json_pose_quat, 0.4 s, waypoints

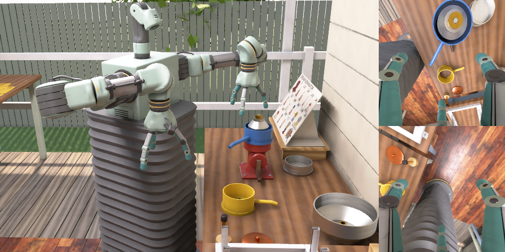R 342 -327 349, 0 0 -100, -90 -44 0, 142, tips 0 -81 147, 70 41 147, -70 41 147. L 375 223 353, 0 0 -100, 76 65 0, 142, tips 0 80 147, 70 -41 147, -70 -40 147. Base. Camera 986 -1193 861, -50 79 -36, 85 53 -1
{"right": {"position": [0.342, -0.327, 0.349], "rotation": [0.000, -0.849, 0.529, 0.002], "gripper": 0.142, "thumb": [0.000, -0.081, 0.147], "index": [0.070, 0.041, 0.147], "middle": [-0.070, 0.041, 0.147]}, "left": {"position": [0.375, 0.223, 0.353], "rotation": [0.003, -0.419, -0.908, -0.002], "gripper": 0.142, "thumb": [0.000, 0.080, 0.147], "index": [0.070, -0.041, 0.147], "middle": [-0.070, -0.040, 0.147]}, "base": [0.000, 0.000, 0.000]}

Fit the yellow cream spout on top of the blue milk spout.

{"right": {"position": [0.341, -0.328, 0.349]}, "left": {"position": [0.421, 0.082, 0.281], "rotation": [-0.001, -0.629, -0.777, 0.001]}}
